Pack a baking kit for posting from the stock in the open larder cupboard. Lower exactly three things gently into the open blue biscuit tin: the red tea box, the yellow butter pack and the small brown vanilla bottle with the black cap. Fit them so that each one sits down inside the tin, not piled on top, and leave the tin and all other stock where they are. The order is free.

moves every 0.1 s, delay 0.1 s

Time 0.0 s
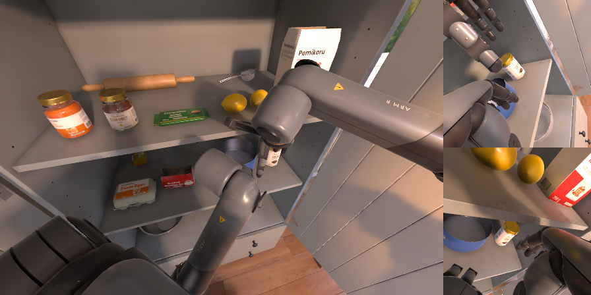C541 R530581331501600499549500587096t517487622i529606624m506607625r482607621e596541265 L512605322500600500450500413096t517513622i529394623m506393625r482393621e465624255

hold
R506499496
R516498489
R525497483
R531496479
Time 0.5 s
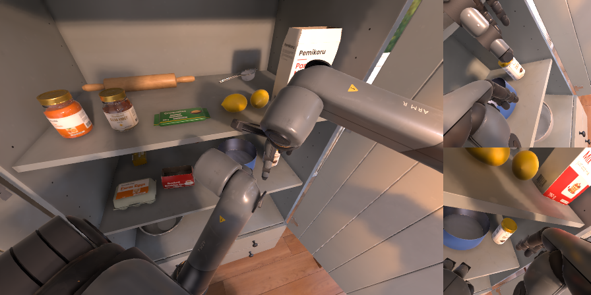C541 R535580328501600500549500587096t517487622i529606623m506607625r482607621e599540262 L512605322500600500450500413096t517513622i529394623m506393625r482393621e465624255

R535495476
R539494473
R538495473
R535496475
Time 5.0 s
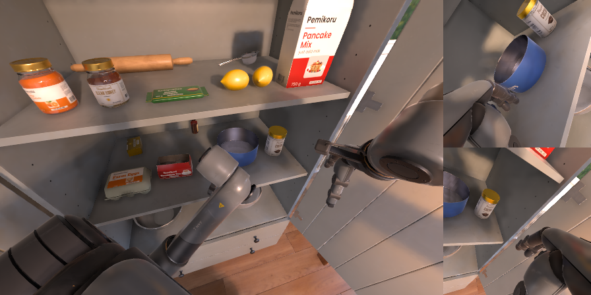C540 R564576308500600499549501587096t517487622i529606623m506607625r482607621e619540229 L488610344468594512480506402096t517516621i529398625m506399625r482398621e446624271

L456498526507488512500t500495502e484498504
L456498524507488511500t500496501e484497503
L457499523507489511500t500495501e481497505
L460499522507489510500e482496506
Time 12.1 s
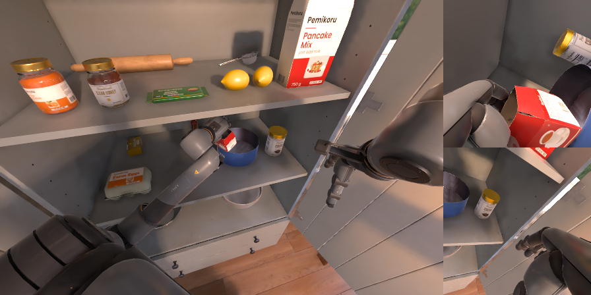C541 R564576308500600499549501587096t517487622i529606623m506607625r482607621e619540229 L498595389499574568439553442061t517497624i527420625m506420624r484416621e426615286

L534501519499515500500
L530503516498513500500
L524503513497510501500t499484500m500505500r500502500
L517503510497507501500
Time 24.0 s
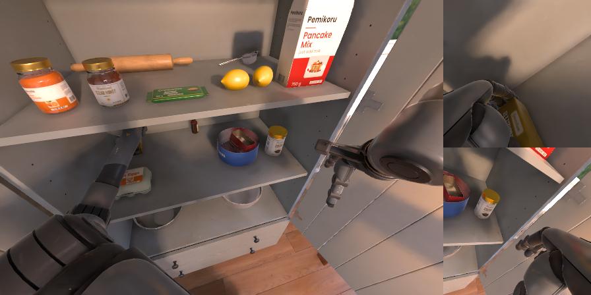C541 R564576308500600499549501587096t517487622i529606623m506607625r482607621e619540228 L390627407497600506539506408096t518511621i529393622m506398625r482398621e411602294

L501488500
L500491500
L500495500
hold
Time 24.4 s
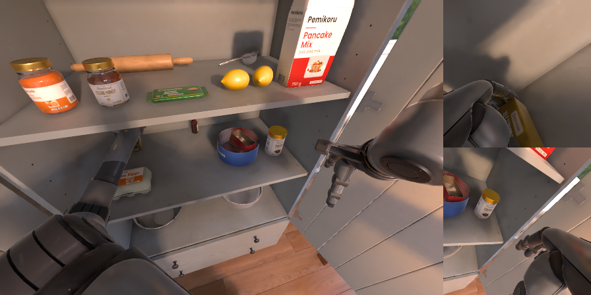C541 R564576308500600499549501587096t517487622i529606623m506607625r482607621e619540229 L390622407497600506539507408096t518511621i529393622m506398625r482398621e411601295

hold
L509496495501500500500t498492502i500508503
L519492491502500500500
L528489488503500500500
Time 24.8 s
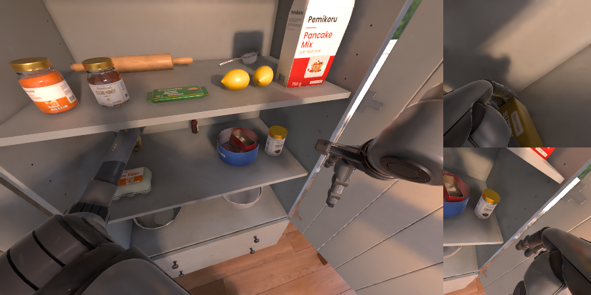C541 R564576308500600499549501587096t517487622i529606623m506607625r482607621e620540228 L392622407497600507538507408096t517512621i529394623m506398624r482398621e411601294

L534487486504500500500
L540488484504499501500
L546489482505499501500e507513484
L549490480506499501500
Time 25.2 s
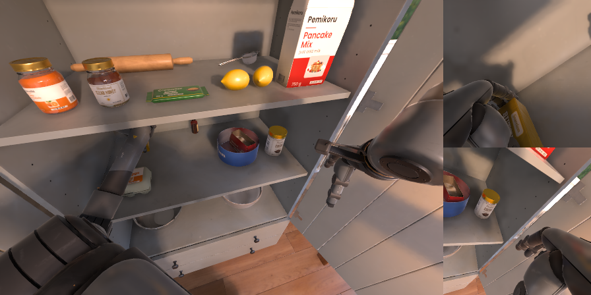C541 R564576308500600499549501587096t517487622i529606623m506607625r482607621e619540229 L406617401496599512539513409096t517513621i529393623m506399625r483398621e414607289

L551490480506499502500
L551490480506499502500
L552490481507500502500t500491502i500508502
L552491481506500502500
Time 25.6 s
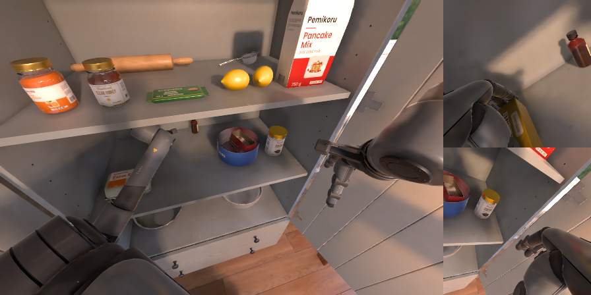C541 R564576308500600499549501587096t517487622i529606623m506607625r482607621e619540229 L427613393493597522540522411096t517513621i529393623m506399625r483398621e419613282

L551491481506499502500e514508497
L551490481506499501500e514506500
L552489482506499501500
L552489483506499502500
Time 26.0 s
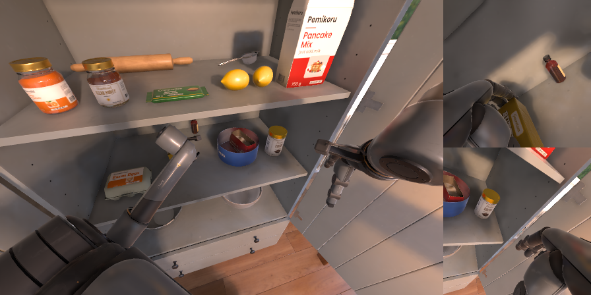C541 R564576308500600499549501587096t517487622i529606623m506607625r482607621e619540229 L449610385490595531541532415096t517512621i529394623m506399624r483398621e425617280

L552489483506499502500t498493502r500505501
L552489485505499502500e523503513
L551487487505499502500e526500517
L552486490504499501500e531499520
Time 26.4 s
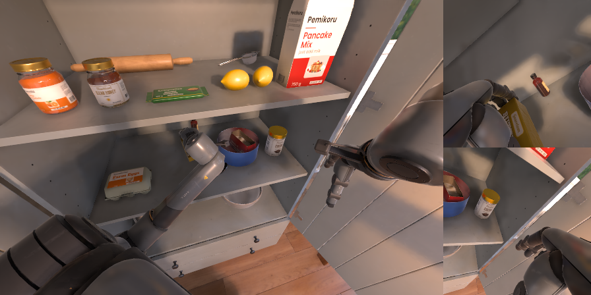C541 R564576308500600499549501587096t517487622i529606623m506607625r482607621e619540229 L472605378486591539541541419096t517514621i529395623m506399624r483399621e434619284

L552486494503499501500e535496522
L549487501502499502500e537493524
L545488507502498502500
L540491514501498502500
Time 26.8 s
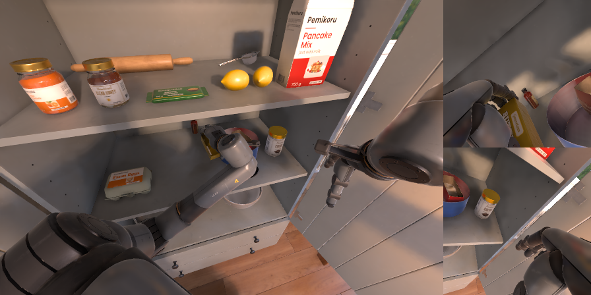C541 R564576308500600499549501587096t517487622i529606623m506607625r482607621e619540229 L496599377482588544542547423096t517515621i529394623m506399624r483399621e453616295

L535494521500498503500
L529498525499498502500
L524500526499498502500
L517501523
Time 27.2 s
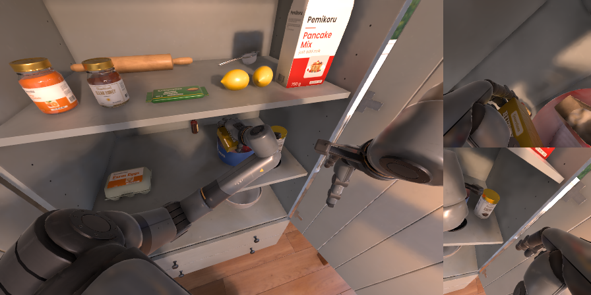C541 R564576308500600499549501587096t517487622i529606623m506607625r482607621e619540229 L509597384478587543543549424096t517515621i529394623m506398624r482398621e464611302

L512502518499500501500
L506501510499500500500
hold
hold
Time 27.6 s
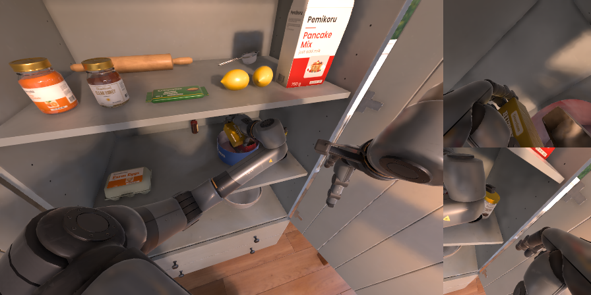C541 R564576308500600499549501587096t517487622i529606623m506607625r482607621e619540228 L515598392475588541543548424096t517515621i529394622m506398624r482398621e470606306

L499499500
L498499500500500501500
L494499502500500504500
L490501504500500506500
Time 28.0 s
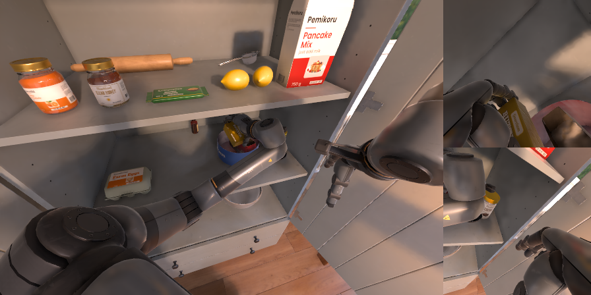C541 R564576308500600499549501587096t517487622i529606623m506607625r482607621e619540228 L515598392475588541543548424096t517515621i529394622m506398624r482398621e470606306

L490505506498500506500e492498505
L493510506496500503500
L497514505493499499500
L501518502491499496500
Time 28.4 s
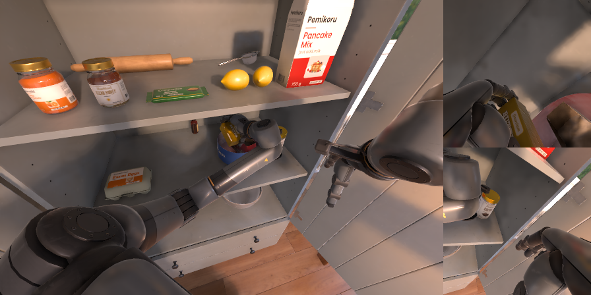C541 R564576308500600499549501587096t517487622i529606623m506607625r482607621e619540228 L511600395469587539540549422096t517515621i529394622m506398624r482398621e468606308

L502518500490499493500
L501518498490499492500
L500517498491499492500
L499517499492498492500
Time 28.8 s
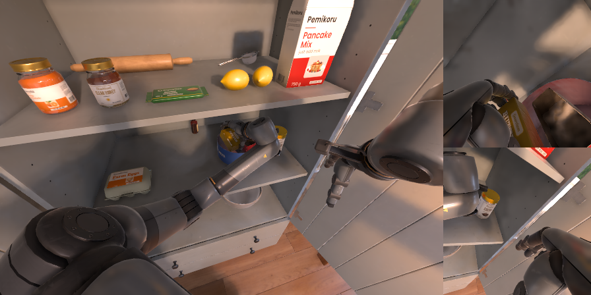C541 R564576308500600499549501587096t517487622i529606623m506607625r482607621e619540228 L511609395477594525545533417096t517514621i529394622m506398624r482398621e470606306

L500517500492499492500
L500517501493499492500
L499515500494499493500
L499514499495500495500
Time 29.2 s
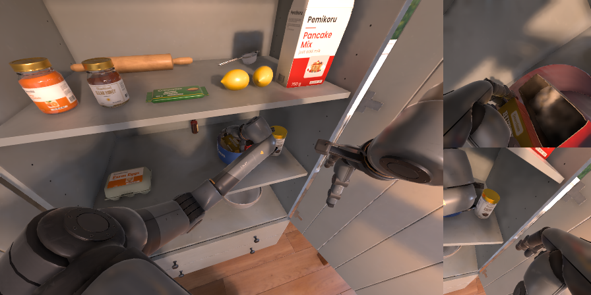C541 R564576308500600499549501587096t517487622i529606623m506607625r482607621e619540228 L512617394488598513550517415096t517514621i529394622m506398624r482398621e472607305

L499513500496500496500e496501500
L499512500496500496500e493500502
L499509500e493500502
L500508500499500499500e494501502
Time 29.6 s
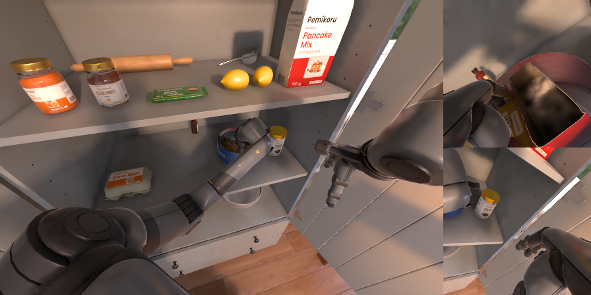C541 R564576308500600499549501587096t517487622i529606623m506607625r482607621e619540228 L512624394496600506551507414096t517514621i529393622m506398624r482398621e471608304

L500506500e493500502
L500504499e494500502
L500502499e496500501
hold
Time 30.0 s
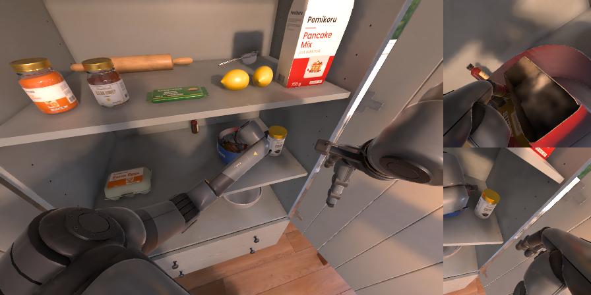C541 R564576308500600499549501587096t517487622i529606623m506607625r482607621e619540228 L512627394497600505551506414096t517514621i529394622m506398624r482398621e468608305

hold
Li500507502m500509501r500505501
Lt499493502i500505502m500507501r500504501
Lt500498501i500502501m500502501r500501500
Lt500501500i500501500m500500499r500499500
Li500500499m500499499r500499500
L500501500t500499501i500499499m500498500r500498500
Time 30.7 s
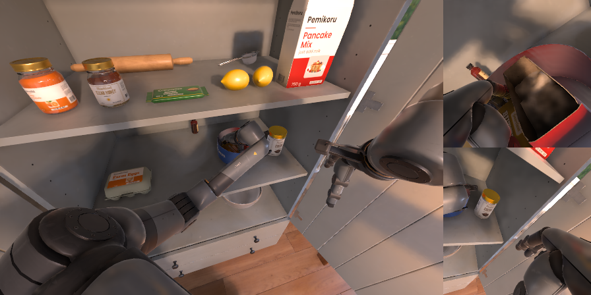C540 R564576308500600499549501587096t517487622i529606623m506607625r482607621e619540229 L512627394497600505551506414096t517519620i529392622m506397624r482397621e468608306

Lt500499501i500498499m500498501r500498500
L500500500t500502499i501494497m500494499r500495499
L499493501t500501499i501492496m500495499
L499485501501500500500t500498501i501495497m500497499
L500479500504500502500t500496502i500499500
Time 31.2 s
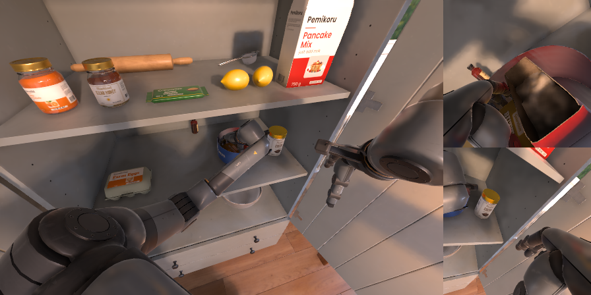C541 R564576308500600499549501587096t517487622i529606623m506607625r482607621e619540229 L511625394497600505551506414096t517520619i530385618m506390623r482391620e468607306

L501476499506501506500i500502502
L501476500509501508500t500498501i500504503
L501477501512501509500i499505502
L500477500513501509500t500499500i499505502
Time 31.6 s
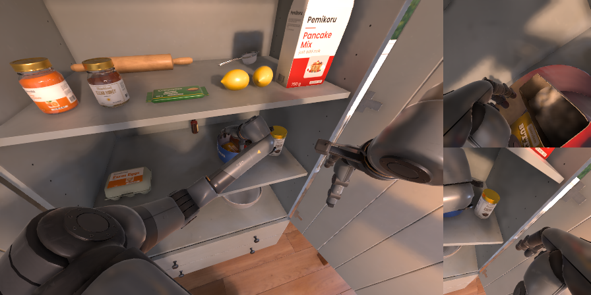C540 R564576308500600499549501587096t517487622i529606623m506607625r482607621e619540229 L511615395488598516549520415096t517516621i530387620m506391623r482391620e468606307

L501476499514501508500i500504502
L502473496515500506500
L502471494514499504500i500501501
L502482495508499503500
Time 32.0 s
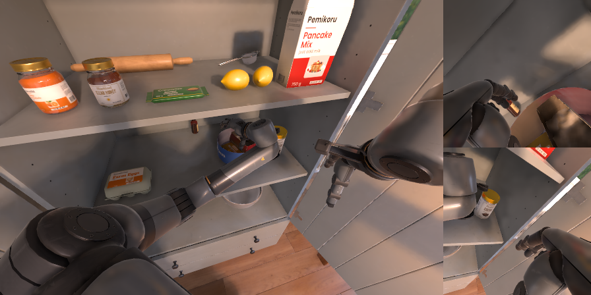C541 R564576308500600499549501587096t517487622i529606623m506607625r482607621e619540229 L512603394477590537545543422096t517515621i529391622m506390623r482391620e466606309

L501494498503500501500
hold
hold
L495499505500501503500t500497501i500503501m500503501r500503501
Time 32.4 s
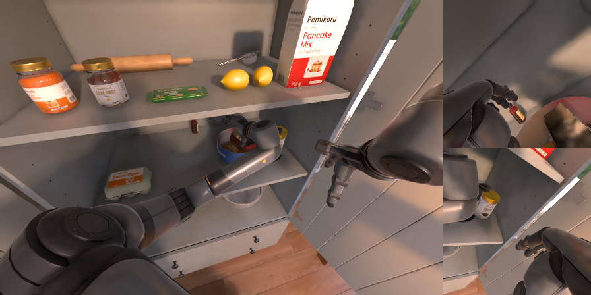C541 R564576308500600499549501587096t517487622i529606623m506607625r482607621e619540229 L512600394476588541544548424096t517515621i529391622m506390623r482391620e465605309

L490497510501503507500t500492503i499508503m500509501r501509501e488496507
L486497514501506509500t500489503i499511502m500512501r501512501
L482498518500508510500m500511501r501512500
L477500522499509512500t500494500i499509500m500512500r501512500
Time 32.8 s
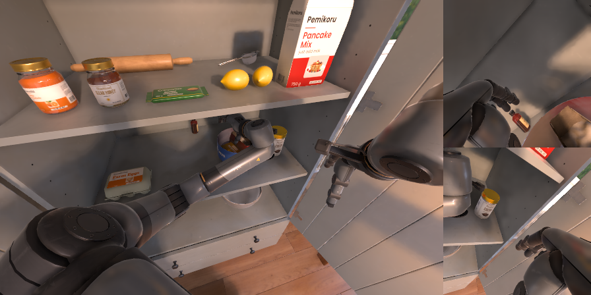C541 R564576308500600499549501587096t517487622i529606623m506607625r482607621e619540229 L507599399470584544534553422089t517507624i528401625m506401624r483401621e461604311

L474500525497510514500t499493500i499511500m500512500r501512500
L472501527495510514500t499488500i499512500m500512500r501511500
L471502528494511513500t500488500i499510500m500505500r500505500
L470504528493511513500t500490500m500504500r500503500e474489507
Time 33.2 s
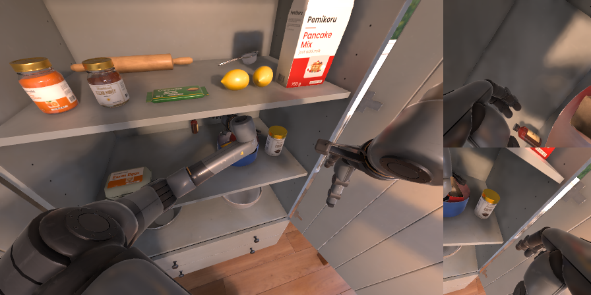C540 R564576308500600499549501587096t517487622i529606623m506607625r482607621e619540229 L495599410459580545511553416065t517496624i527414625m506415625r484416621e451602314

L470505527492511513500t500499500i500502500e476487507
L469504527492511513500t500494500i500505500m500505500e478487507
L469504527492511513500t500500499i500501500m500501500r500501500
L470505527492511513500t500493500i500504500m500502500
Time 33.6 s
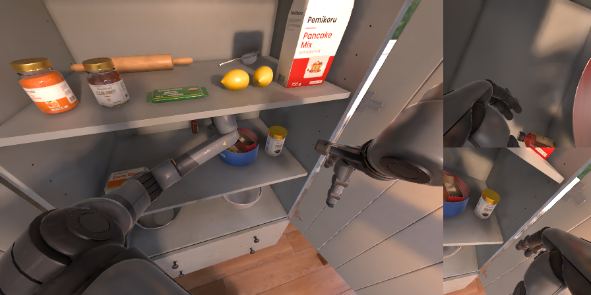C540 R564576308500600499549501587096t517487622i529606623m506607625r482607621e619540229 L481600422451576543487542410053t517489624i527420625m506419625r484417621e441596317

L470505526492511513500t500501500i500498500m500499500
L470505525492511512500t500501500
L471505524493510511500t500502500
L475505520494509510500
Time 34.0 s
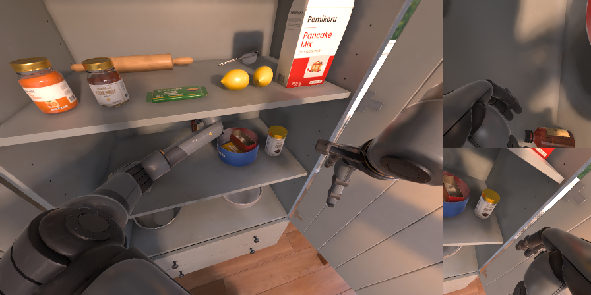C541 R564576308500600499549501587096t517487622i529606623m506607625r482607621e619540229 L468602434444571543465527410053t517488623i527419625m506418625r484418621e434591320

L479504517495508508500
L483503513496507507500
L487502509497505505500
L492501505
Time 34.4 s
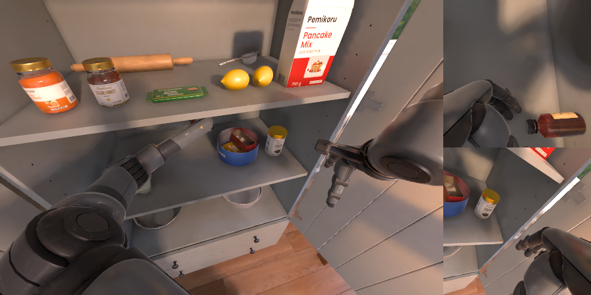C541 R564576308500600499549501587096t517487622i529606623m506607625r482607621e619540228 L459604440440567544453515413053t517488623i527418625m506418625r484418621e431586322

L498500502499501501500
hold
hold
L507501499501500499500
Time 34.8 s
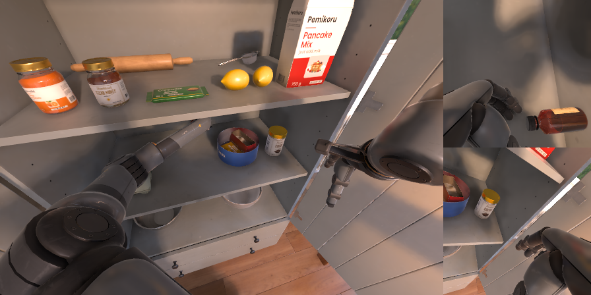C541 R564576308500600499549501587096t517487622i529606623m506607625r482607621e619540229 L458604442440566544451513414053t517488623i527418625m506418625r484418621e431585322

L512502498
L509505500
L502508503
L497509504
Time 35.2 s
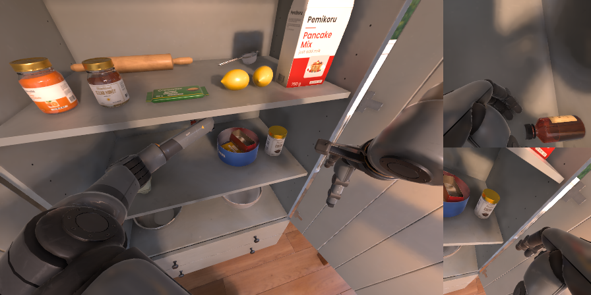C540 R564576308500600499549501587096t517487622i529606623m506607625r482607621e619540229 L461605442440566545451514414053t517488623i527418625m506418625r484418621e433586322

L494508504
L496505502
hold
hold
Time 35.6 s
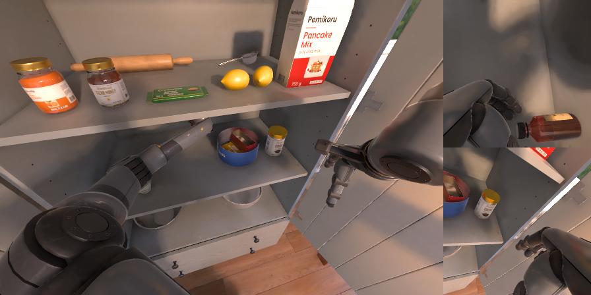C541 R564576308500600499549501587096t517487622i529606623m506607625r482607621e619540228 L460608443440566545451514414053t517488623i527418625m506418625r484418621e434586322

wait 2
Lt500497500i500503500m500503500r500503500
Lt500495500i500505500m500505500r500505500
Lt500495500m500505500r500505500
Lt500496500i500505500m500505500r500505500
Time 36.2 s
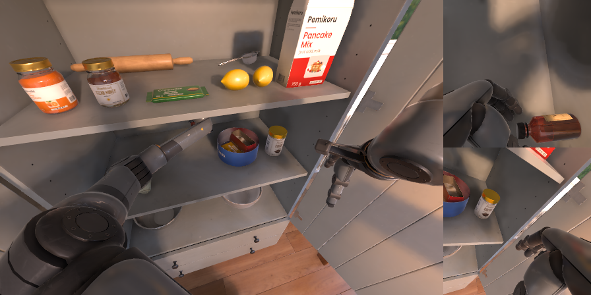C541 R564576308500600499549501587096t517487622i529606623m506607625r482607621e619540229 L460608443440566545451514414047t517485624i526422625m506422625r485421621e434586322

Lt500496500i500505500m500505500r500505500
Lt500496500i500505500m500505500r500505500
Lt500496500i500505500m500505500r500505500
Lt500496500i500505500m500505500r500505500
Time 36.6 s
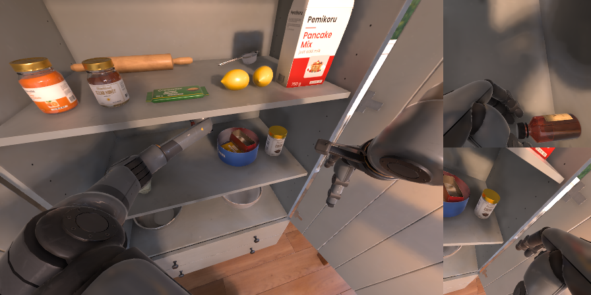C541 R564576308500600499549501587096t517487622i529606623m506607625r482607621e619540229 L460608443440566545451514414036t517481624i526428625m506428625r485427621e434586322

Lt500496500i500505500m500505500r500505500
Lt500496500i500505500m500505500r500505500
Lt500496500i500505500m500505500r500505500
Lt500496500i500505500m500505500r500505500
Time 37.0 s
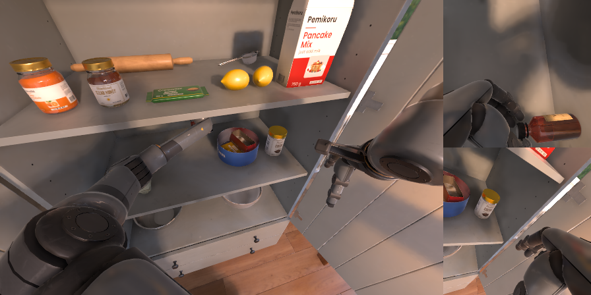C541 R564576308500600499549501587096t517487622i529606623m506607625r482607621e619540229 L460608443440566545451514414026t517476624i525434625m506434625r486433621e434586322

Lt500495500i499505500m500506500r500505500
Lt500495500i499505500m500506500r500505500
Lt499500500m500506500r500506500
Lt500498499i500502499m500501499r501507500
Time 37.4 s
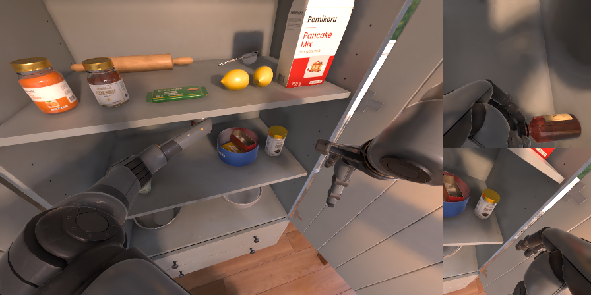C540 R564576308500600499549501587096t517487622i529606623m506607625r482607621e619540229 L460608443440566545451514414017t517473624i525439625m506441625r486440621e434586322

Lt501491498i500504499m500501499
Lt502484496i499506498m500502498
Lt502482495i499509497m500504498
Lt502484496m500505498
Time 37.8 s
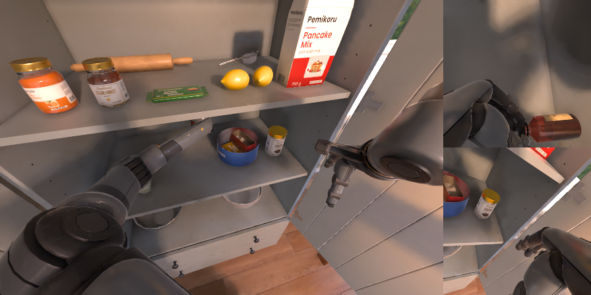C541 R564576308500600499549501587096t517487622i529606623m506607625r482607621e619540229 L460608443440566545451514414015t517471623i525438625m506440625r487446621e434586322

L500499500i499511496m500506498r500501500
L500495500
L500490500
L500487500t502488497m500502499
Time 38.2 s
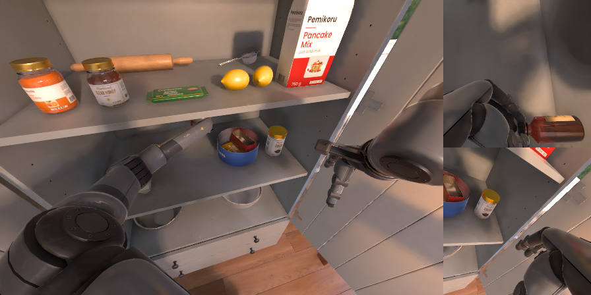C541 R564576308500600499549501587096t517487622i529606623m506607625r482607621e619540228 L460607443440566545451514414012t516469623i525438625m506443624r487446621e434586322

L500488500t502490497i499510497m500500499
L500492500t502489497i499511497
Lt502487496i499512496
Lt502486496i499513496m500502500
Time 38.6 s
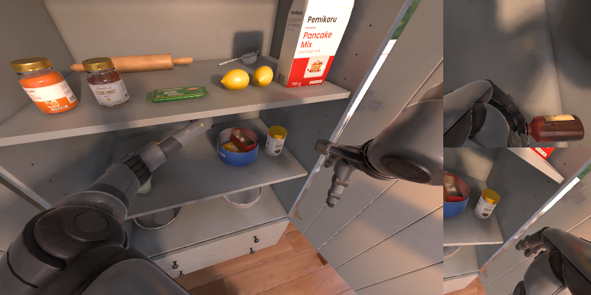C541 R564576308500600499549501587096t517487622i529606623m506607625r482607621e619540229 L460603443440566545451514414012t517469623i525438625m506443623r487447621e433585323

hold
hold
hold
hold
